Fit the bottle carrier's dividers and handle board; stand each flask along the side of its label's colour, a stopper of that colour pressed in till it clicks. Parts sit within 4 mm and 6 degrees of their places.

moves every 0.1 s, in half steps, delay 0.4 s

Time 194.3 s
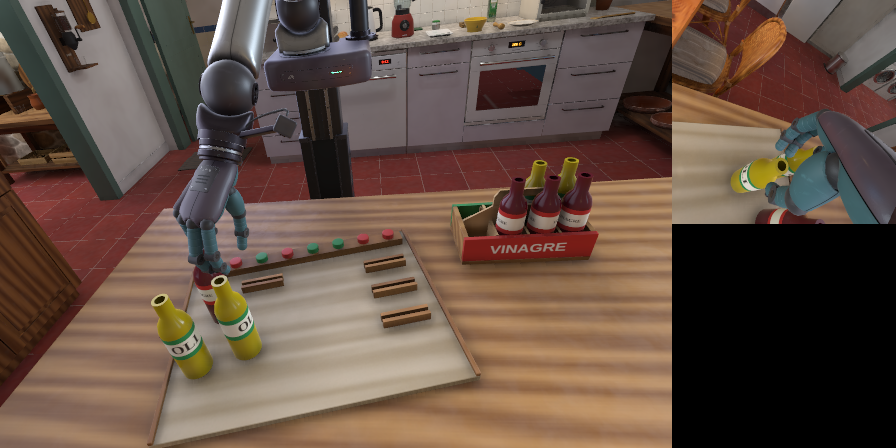C536 R447586354500600500459500409038t514520624i524574625m507574625r490540566l478539560e475475446

hold
hold
hold
hold
hold
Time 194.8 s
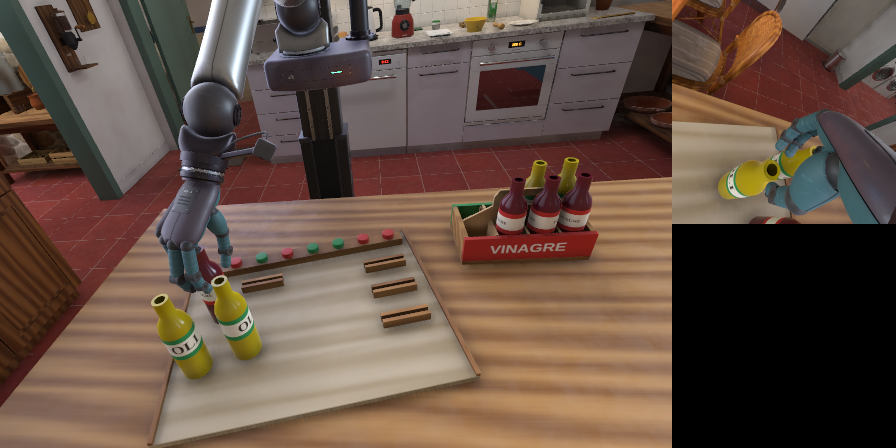C536 R442591352501600500458500409038t514520624i524574625m507574625r490540566l478539560e470481443

R500498503
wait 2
R503510503
R503522503501500501500t501505500i500495500m500495500
R503534503
R500534503t500505500i500495500m500495500
R500530503t500504500i500495500m500495500
R499520501t500504500i500495500m500495500
Rt500504500i500495500m500495500
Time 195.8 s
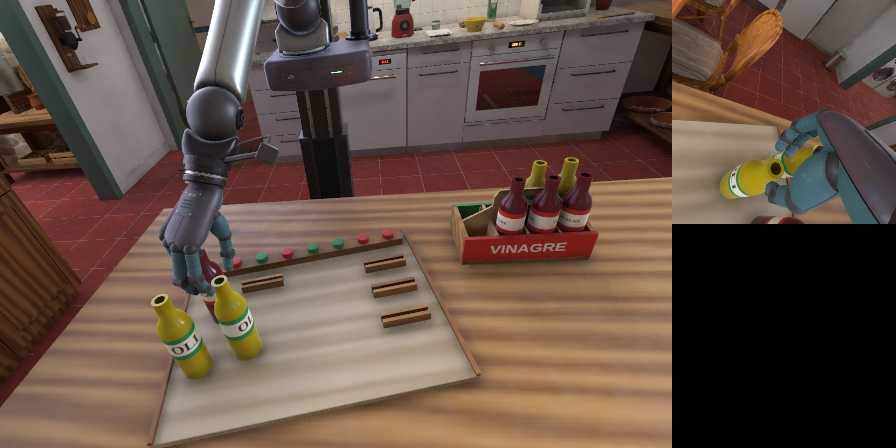C536 R442594352500600500458500409034t515522624i524571625m507571625r490540566l478539560e470482442

Rt500505500i500495500m500494500
Rt500505500i500495500m500494500
Rt500500499i500495500m500500499
Rt500502499i500499500m500498499
Rt500511497i499496499m499494498r500500499l501500499
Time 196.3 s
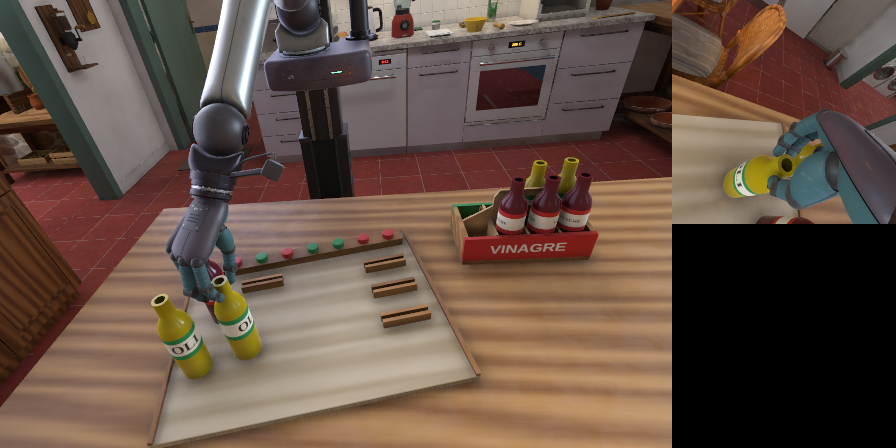C536 R442599352500600501458500409020t515528625i524564625m507564626r490540566l478539560e471486440

R499500504t501520494i499493497m499490496r500500497l501500497
hold
Rt501518495r500500497
R499496501t501517495r500500497l501501497
R500486503i498493498
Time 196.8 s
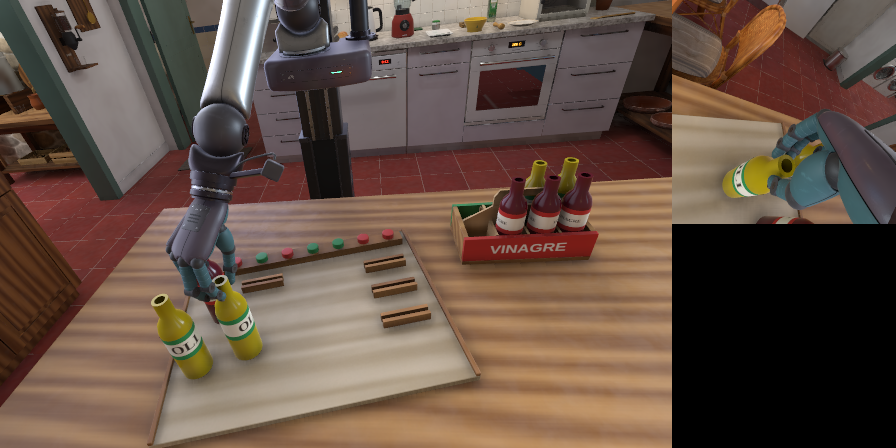C536 R442599352500600500458500409017t515529624i524561626m506562626r490540565l479539559e471486440

R503470506r500500497
R517454514499498501500t501518494m500490496r500501497l500500498
R534442525497494500500t501520494i499491497m500489496l500500498
R560440541500488500500t501522492i499490496m499488495r500501498l500500498
R583444555500484500500t501523492i498489496r500501498l500501498
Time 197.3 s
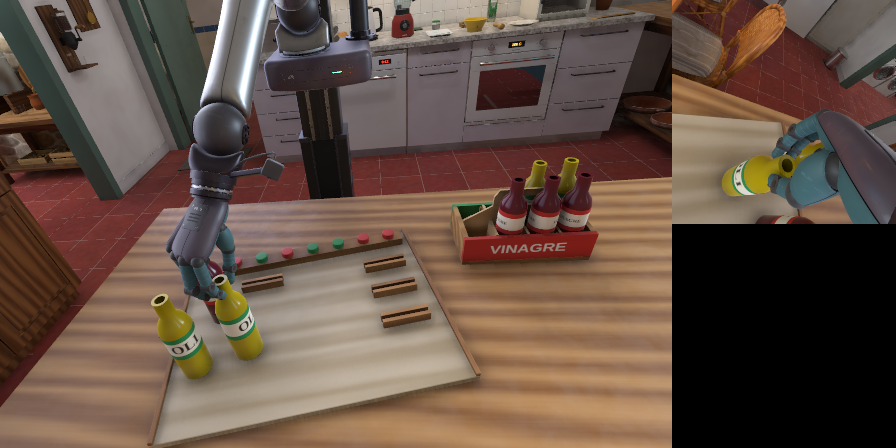C536 R442598353500600501458501409016t515530624i524560625m506562625r490540561l479540555e471486440

R600450566500478500500m499487494
R610456573500476500500t502523492r500501499
R615460577500472500500
R616464578501470499500
R615466580501468499500r499501499l500501499
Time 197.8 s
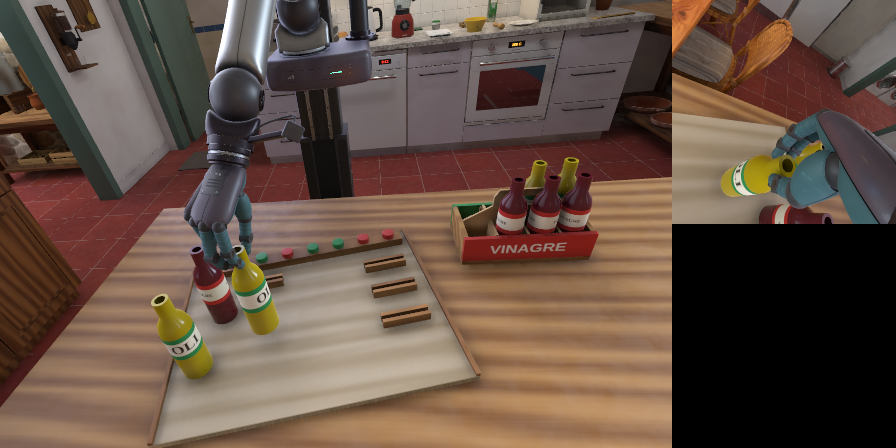C536 R453588359499600500465500406015t515531624i524560625m506562626r490541557l479540552e476475446

R615468580501466499500
R616470581500466500500
R616472581500464500500
R617474580501464499500
R616476581501462499500
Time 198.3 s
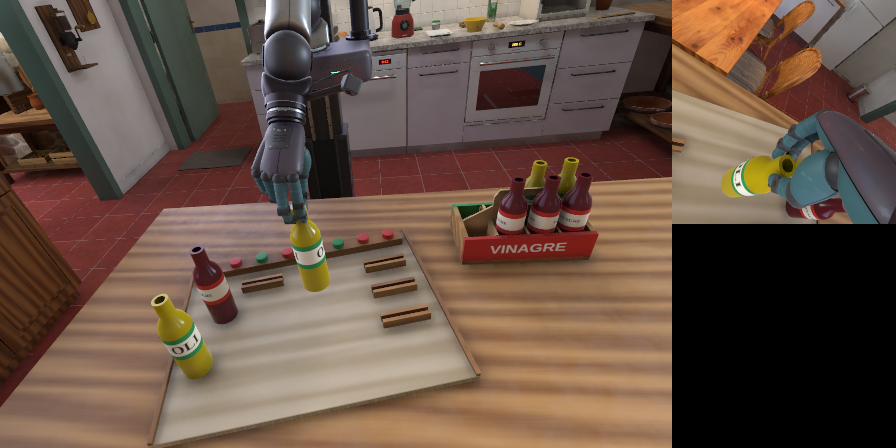C536 R477581375499600500485500401015t515531624i523560625m506562626r490542556l478541551e485462458

R616478581501462499500
R616480581500462500500
R616482581500464500500
R618484583500464500500
R618486583501464499500
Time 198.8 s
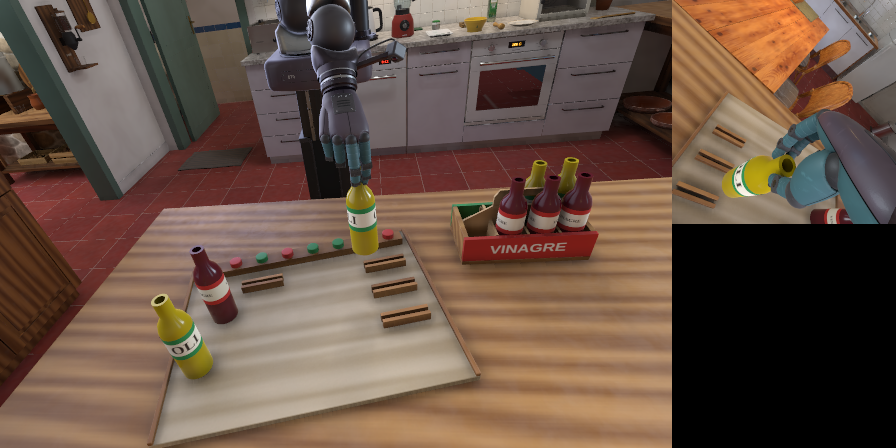C536 R502576392499600500511500401015t515531624i523560625m506562626r490543556l478542551e490453469

R616488584501464499500
R616488581500464497500
R617490580499466499500
R620494577500466500500
R623496571500468500500
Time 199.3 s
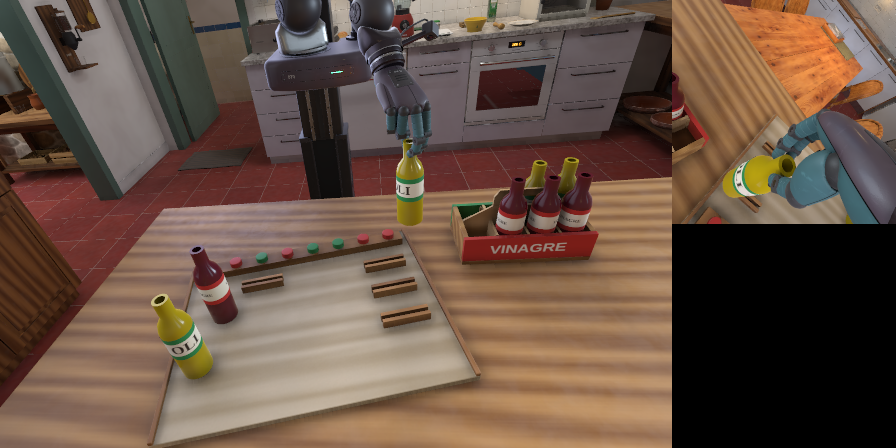C536 R527573408499600500537500407015t515531624i523560625m506562626r490543556l478542551e496448479

R626500563501472499500
R624504550501474499500
R615512528501480499500
R602518504500484500500
R580524483t501523492
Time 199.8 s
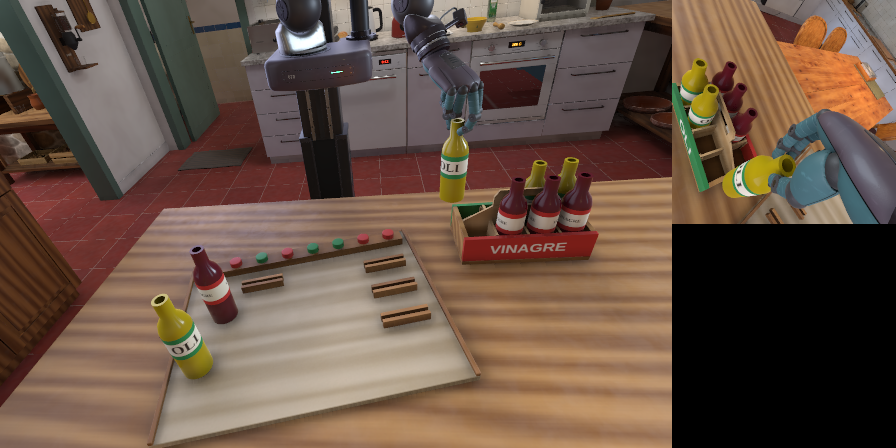C536 R553572424499600500558500419015t515531624i523560625m506562626r490543556l478542551e504448486

R559530473
R535532478499498499500
R517532488
R504520496
hold
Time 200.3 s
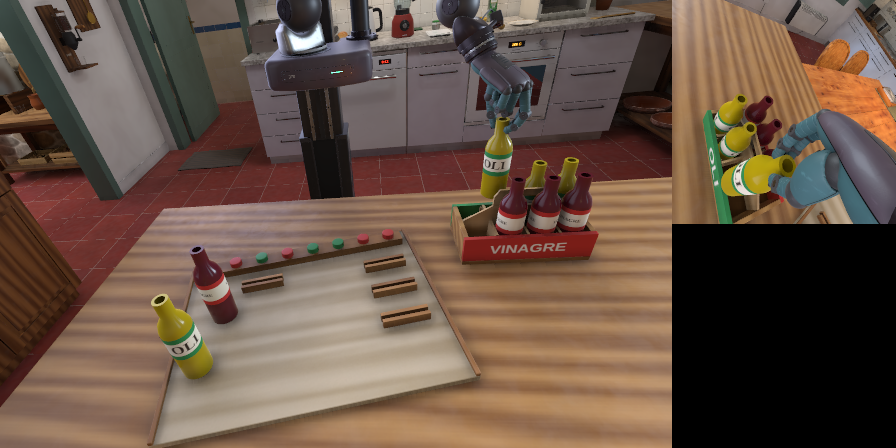C536 R575576426499600500568501427015t515531624i523560625m506562626r490543556l478542551e515454485

hold
hold
hold
hold
R499496501
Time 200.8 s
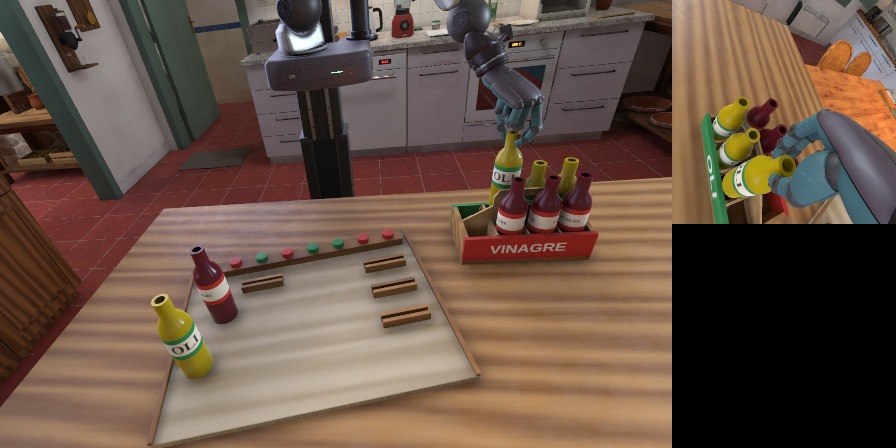C536 R578582424500600500569500427015t515531624i523560625m506562626r490543556l478542551e520460481

R499496499
R499496496
R497496494
R497498494
R497498497
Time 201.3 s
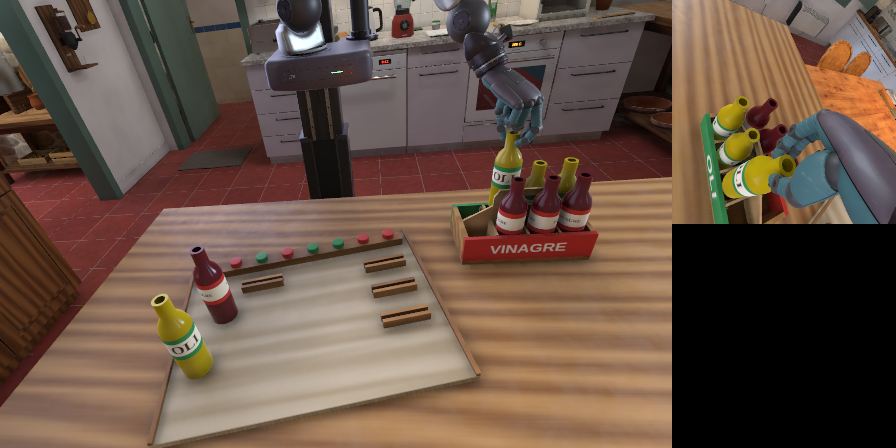C536 R578582424500600500568500427015t515531624i523560625m506562626r490543556l478542551e520460481

R497500500
R497500503
R497502503
R497506503
R499508501
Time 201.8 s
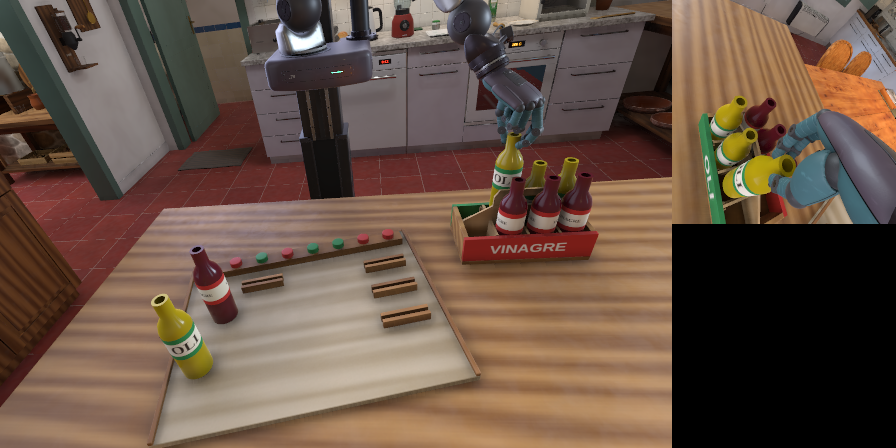C536 R578582422500600500568500427015t515531624i523560625m506562626r490543556l478542551e519461480

R499510501
R499510501
R497510503
R497510503
R497510503
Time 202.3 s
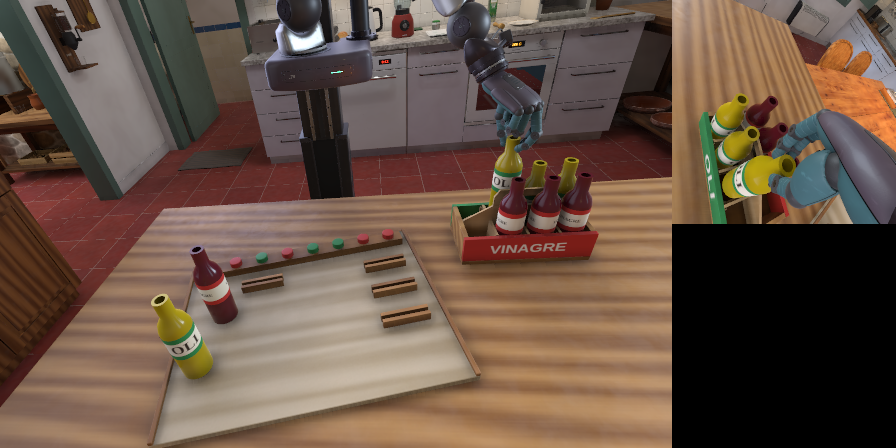C536 R578584422500600500568500427015t515531624i523560625m506562626r490543556l478542551e520462479

R499510501
R499510501
R497510503
R497510503
R497510503
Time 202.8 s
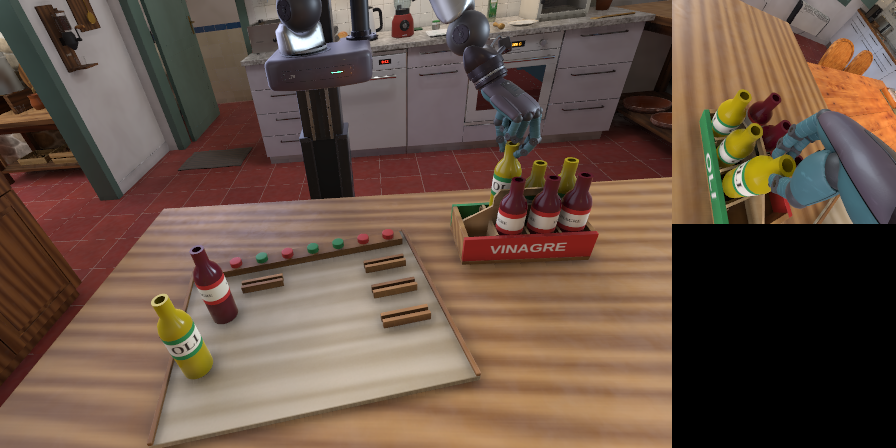C536 R578587422500600500568500427015t515531624i523560625m506562626r490543556l478542551e522464479

R499510501
R499510501
R497510503
R497510503
R497510503
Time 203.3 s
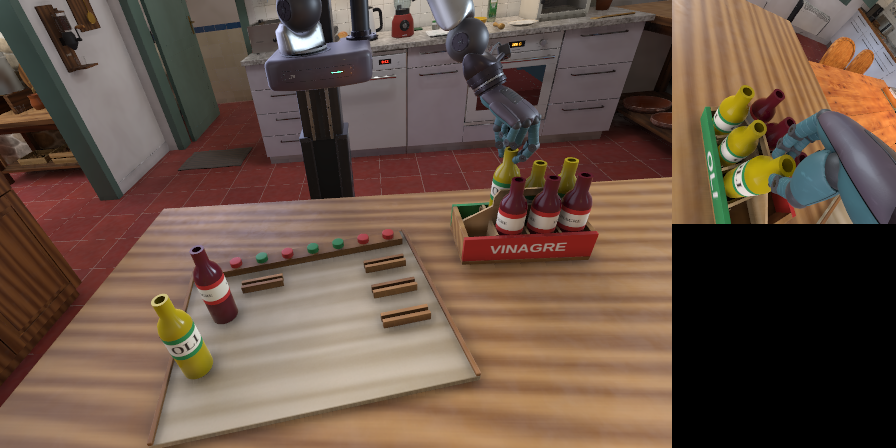C536 R578591422500600500568500427015t515531624i523560625m506562626r490543556l478542551e523466478

R499510501
R499510501
R499510501
R497510503
R497510503
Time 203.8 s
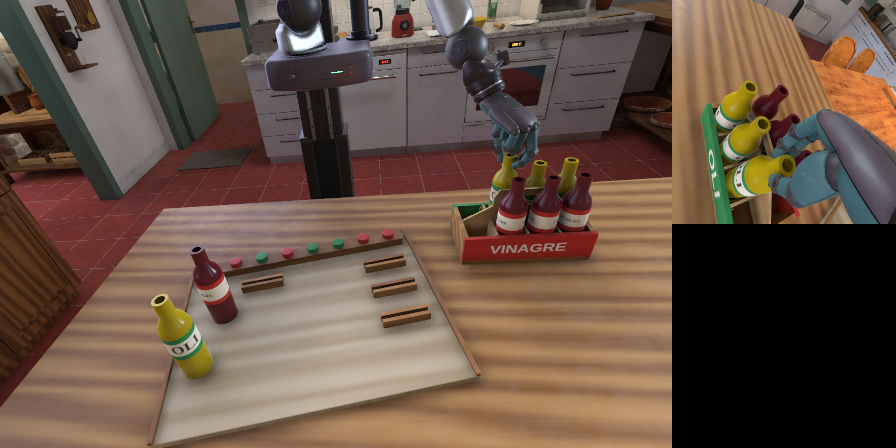C536 R578594422500600500568500427015t515531624i523560625m506562626r490543556l478542551e525468477

R497510503
R499510501
R499510501e513514501
R499508501
hold
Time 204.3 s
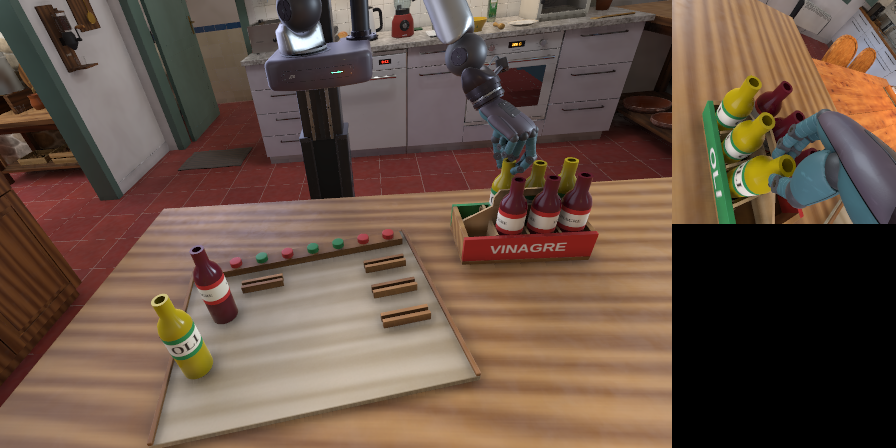C536 R578597422500600500568500427015t515531624i523560625m506562626r490543556l478542551e526470476

hold
R497496503t500522492
hold
hold
hold
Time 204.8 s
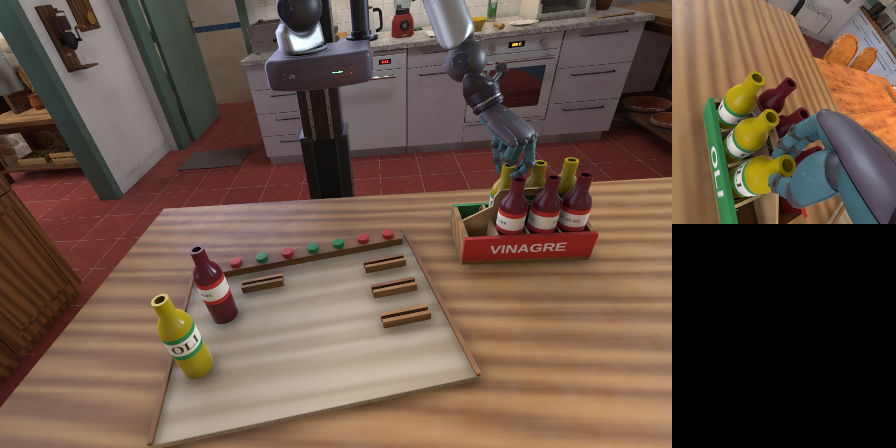C536 R578599422500600500568500427015t515531624i523560625m506562626r490543556l478542551e528472476

R499500501t501517495i499492497m500490496
Rt500506499i500497499m500497499
Rt500499500i500501500m500501500
R497500503t500497500i500504500m500503500
Rt500496500i499505500m500505500
R497498503t501492499i500511500m500509499r500498504l500498504
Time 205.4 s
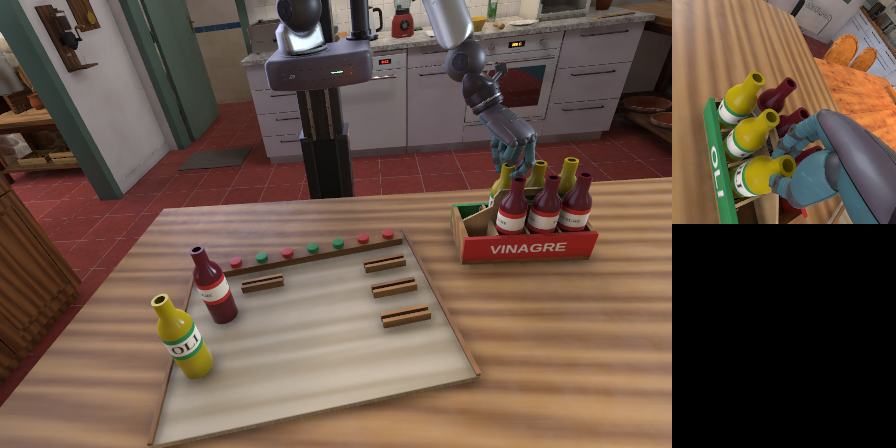C536 R578599422500600500568500427015t514530624i523560625m506562626r490543556l478542551e528472476

R497484503i500508500m500507499r500499504l500499503
R496466501t501496500m500504500r500498507l501498506
R487444499t500498500i500503500m500502500l501499503
R474428495500502500500r500500504
R449428487500508500500r500500502l500500502
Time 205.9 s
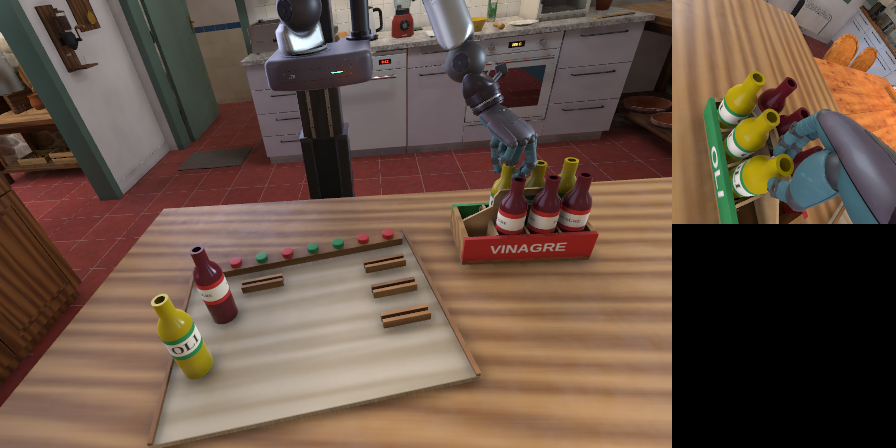C536 R578599422500600500568500427027t514525625i523566625m506568626r490542556l478541551e528472476

R422436480500516500500r500500502
R395454474500524500500r500500502
R379468467500530500500r500500502l501500502
R368480464500534500500
R365486461500536500500
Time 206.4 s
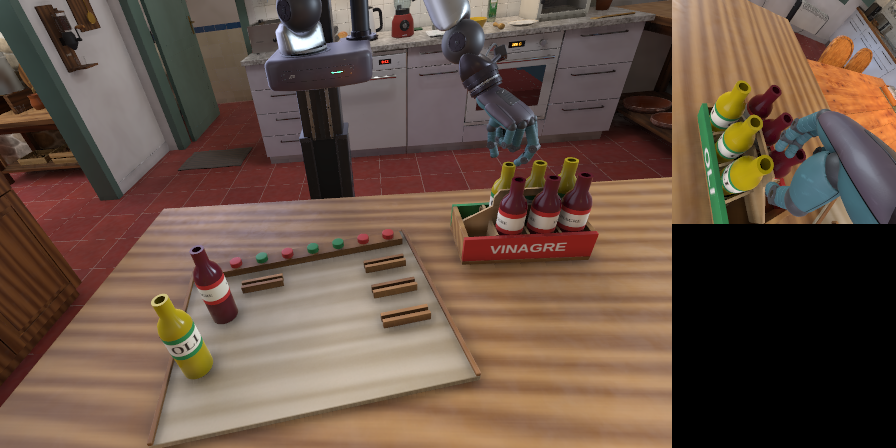C536 R575589421500600500567500426037t515520624i524573625m506573625r490541564l478539557e521464477

R363490460500538500500
R362494462500540500500
R362496462500542500500
R363498460500544500500
R363498460500546500500
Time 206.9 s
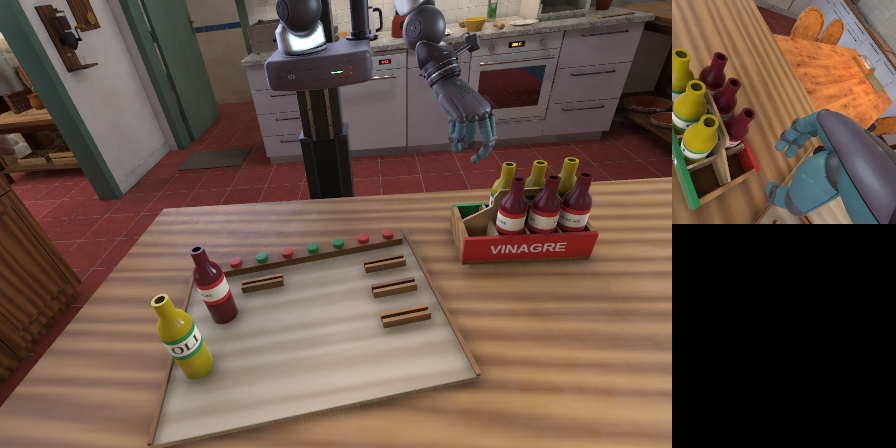C536 R551582414500600500551500414037t515520624i524573625m506573625r490540566l479539559e512456479

R363498460500546500500
R365498461500546500500
R363498460500546500500
R363496460500548500500
R365496459499548501500
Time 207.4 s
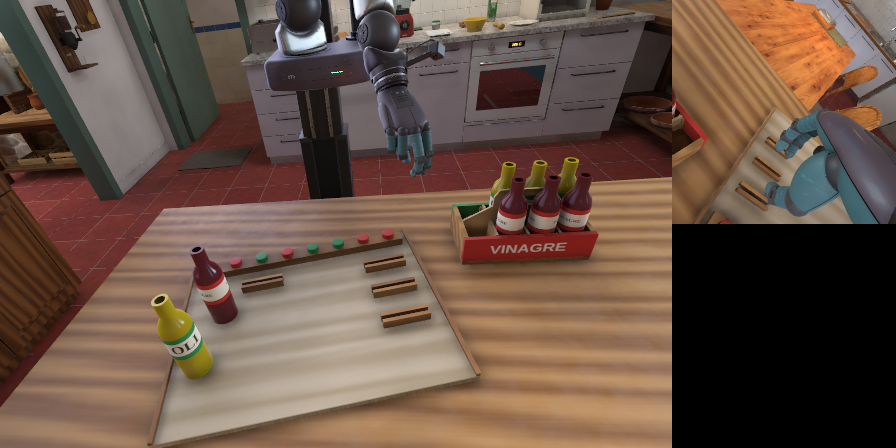C536 R522582405500600500522500402037t515520624i524573625m506573625r490540566l479539560e506454476

R365496459499546501500
R363496457499546501500
R363494457500546500500
R363496457500544500500
R366498457500542500500
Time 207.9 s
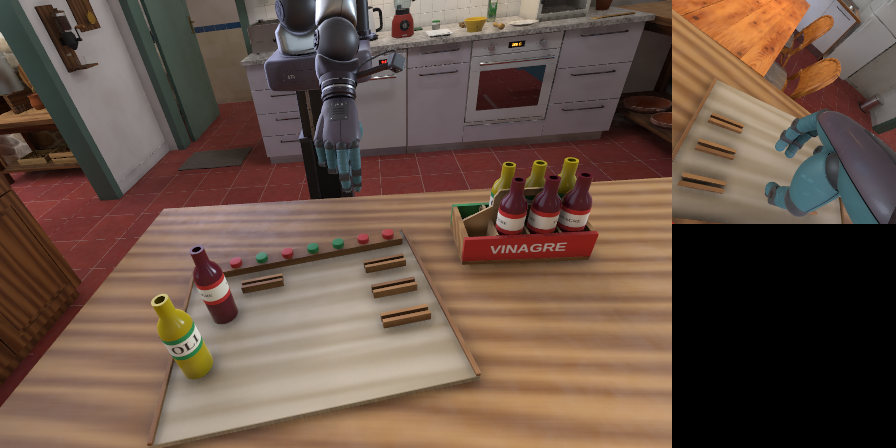C536 R494581396501600500488500401037t515520624i524573625m506573625r490540566l479539560e502456471

R363500457500542500500
R366504457500540500500
R365510459499538501500
R366518460499534501500
R371524461499532501500
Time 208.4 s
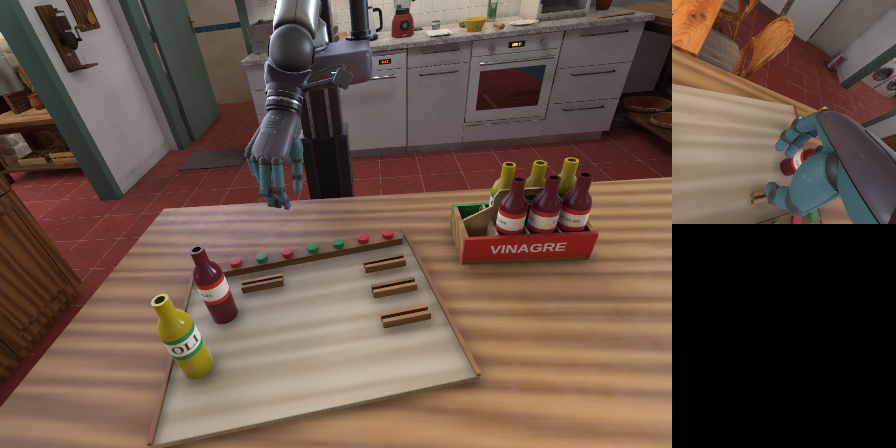C536 R466581387501600500457500410037t515520624i524573625m506573625r490540566l479539560e497460464

R386530468500526500500
R408536475500520500500
R437538484
R465536494
R486524497
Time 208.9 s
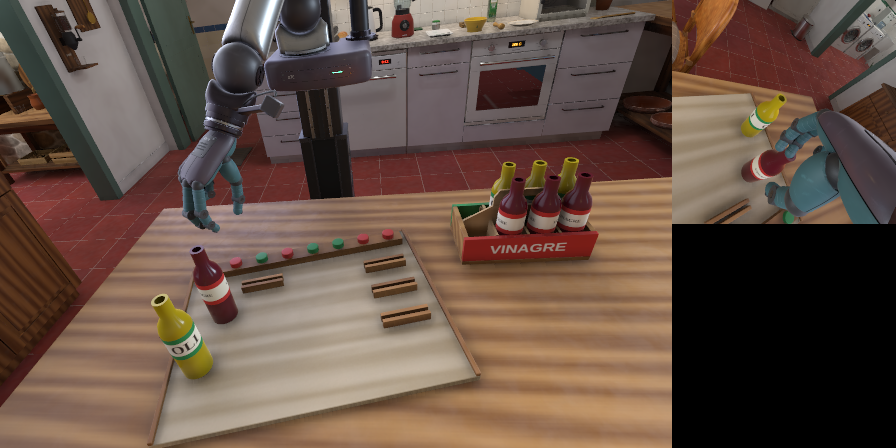C536 R439584377500600500434500425037t515520624i524573625m506573625r490540566l479539560e488469452

hold
R499502501
hold
hold
R500510503
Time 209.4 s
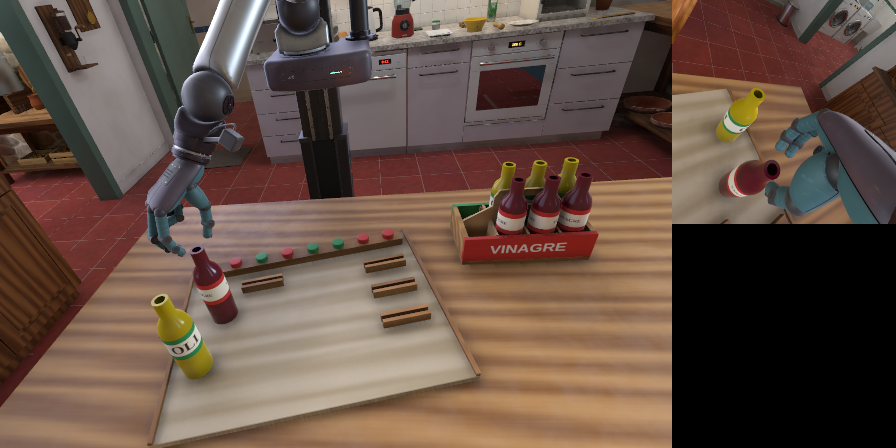C536 R426591374500600500428500431037t515520624i524573625m506573625r490540566l479539560e482478446

R500522503499500501500t500504500i500496500m500495500
R500532503
R500534503i500496500m500495500
R499530504t500503500i500496500m500495500
R499522504t500503500i500496500m500495500
Rt500503500i500496500m500495500
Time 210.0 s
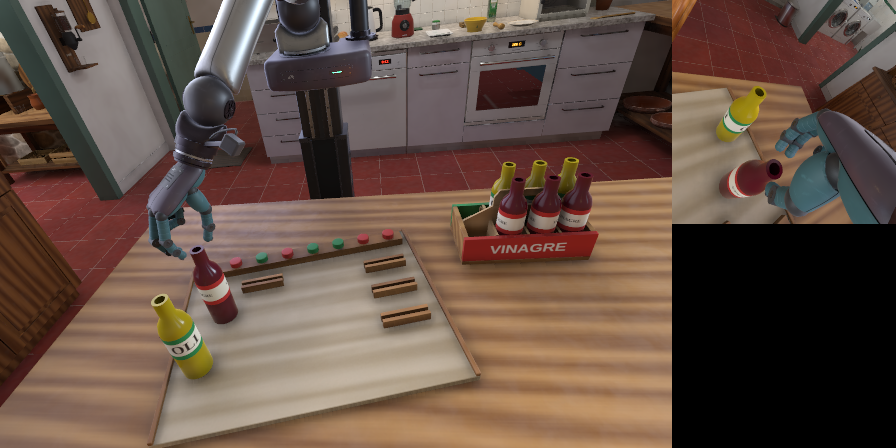C536 R426593373500600500428500431036t515521624i524572625m506572625r490540566l479539560e482479445

Rt500503500i500496500m500495500
Rt500503500i500496500m500495500
Rt500503500i500496500m500501500
Rt500499500i500495500
Rt500501500i500499500m500498499
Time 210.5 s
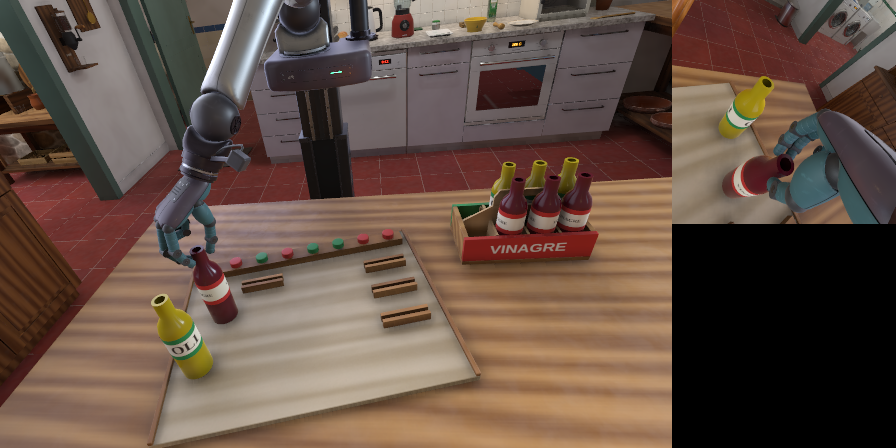C536 R426599374500600499428499431023t515526624i524565625m506564625r490540566l479539560e482483443

Rt501509498i499496498m500493498r500500498l500500499
Rt502517495i499494497m499490496r500500497l500500497
Rt501515496i499495498m499493498l501500497
R499496501t501515496i499494498m500492497r500500497
R500484503t501515496i499493498m500492497r500500497l501501498
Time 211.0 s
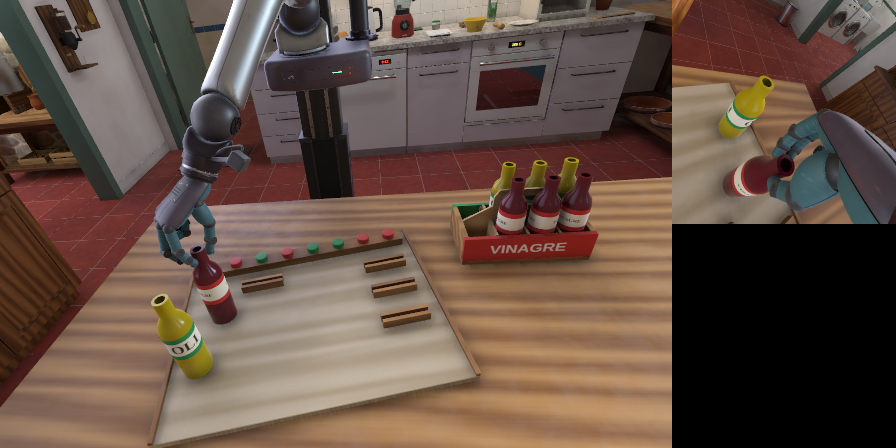C536 R426599374500600499428499431020t515527624i524561626m506563625r490540566l479539560e482483443

R506470503l500500498
R520452505500498500500t501517495m499491496r500500497l500500498
R538442509500494500500t501519494i498491497m499489495l500500498
R568438516500486500500t501521493i498490497m500488495r500501497l500501498
R597444524500478500500l500501498
